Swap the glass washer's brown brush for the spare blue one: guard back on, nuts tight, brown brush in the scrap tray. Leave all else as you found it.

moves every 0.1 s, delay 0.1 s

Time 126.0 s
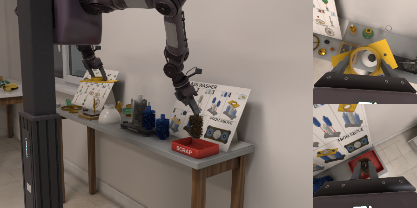C511 R545581616547587514529500404020e512472544 L421561755532587537576500435093e329467731

R500510500
R499519499
R499524499
R499526500
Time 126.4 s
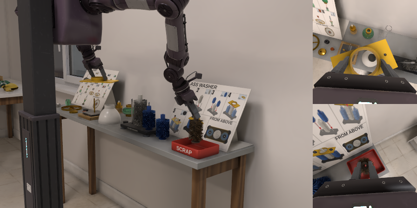C511 R546588616547587514529500404020e515474548 L422561755532587537576500435093e329467731

R499520500
R499511499
R499506499e500506502
R499505499
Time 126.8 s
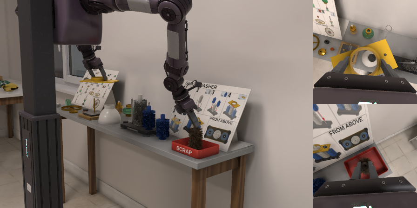C511 R546595616547587514529500404020e516478551 L422561755532587537576500435093e329467731

R499503499
hold
hold
R500500499
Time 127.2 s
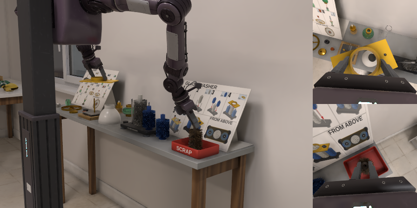C511 R546595616547587514529499404020e516478551 L421561755532587537576500435093e329467731

hold
hold
hold
R499499499
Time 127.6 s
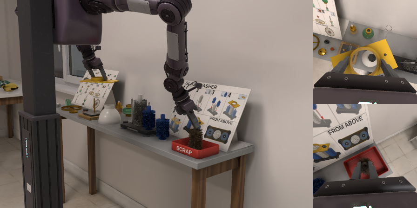C511 R546595616547587514529500404020e516478551 L421561755532587537576500435093e329467731

hold
hold
hold
R500499500500500500517
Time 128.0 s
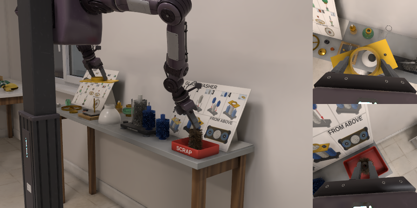C511 R546595616547587514529500404020e516478551 L422561755532587537576500435093e329467731

hold
hold
R499500499
hold
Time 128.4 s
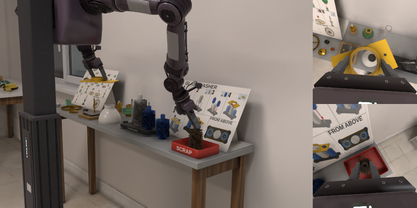C511 R546595616547587514529500404037e516478551 L422561755532587537576500435093e329467731

hold
hold
R499491499
R499477499
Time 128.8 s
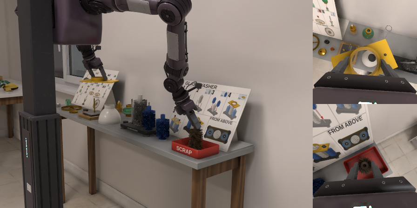C511 R546594616547587514529500404037e516477550 L422561755532587537576500435093e329467731

R496468505500498500500
R490466514500495500500
R483475525500491500500
R476489537500487500500
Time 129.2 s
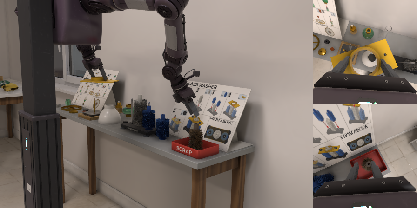C511 R541581622546587518536500407037e514474546 L421561755532587537576500435093e329467731

R473498542500486500500
R472500543500485500500e516508528
R472500542500484500500e515507532
R472499542500485500500e515507533
